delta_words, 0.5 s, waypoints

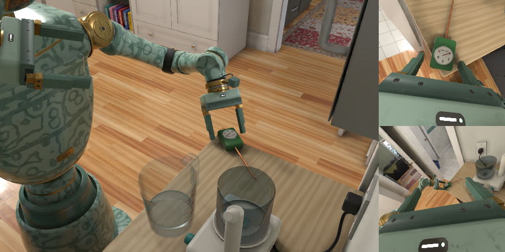R -197 265 533, 88 33 35, 26 29 -92, 110. L 98 622 752, 19 77 -61, -95 -1 -31, 84. Camera 642, -1 62 78, 100 2 0

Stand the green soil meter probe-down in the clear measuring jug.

R right 0 L right 0 tipaway 0 close 43
